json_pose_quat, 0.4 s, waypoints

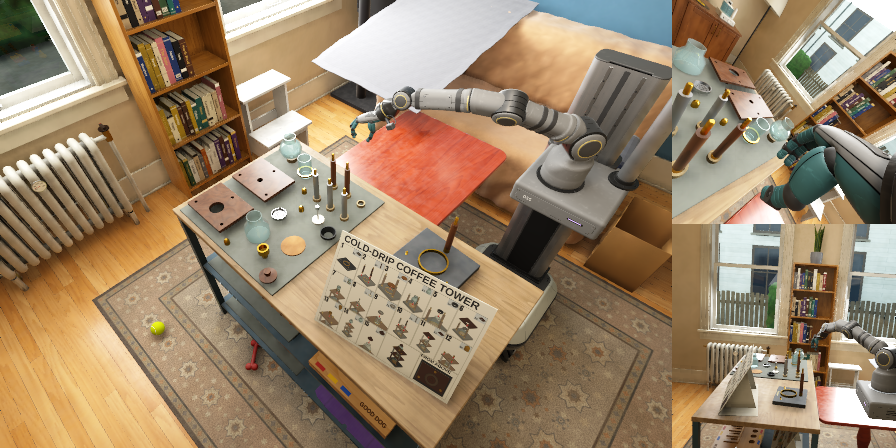R 381 -598 210, 8 -13 -99, 38 -91 15, 38, tips 13 14 104, 18 64 105, 3 65 105. Base. Camera 1276 136 1063, -47 -46 -75, -69 73 -1
{"arm": {"position": [0.381, -0.598, 0.210], "rotation": [0.070, 0.978, 0.197, 0.028], "gripper": 0.038, "thumb": [0.013, 0.014, 0.104], "index": [0.018, 0.064, 0.105], "middle": [0.003, 0.065, 0.105]}, "base": [0.000, 0.000, 0.000]}

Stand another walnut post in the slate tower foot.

{"arm": {"position": [0.379, -0.610, 0.203], "rotation": [0.079, 0.973, 0.214, 0.016]}}
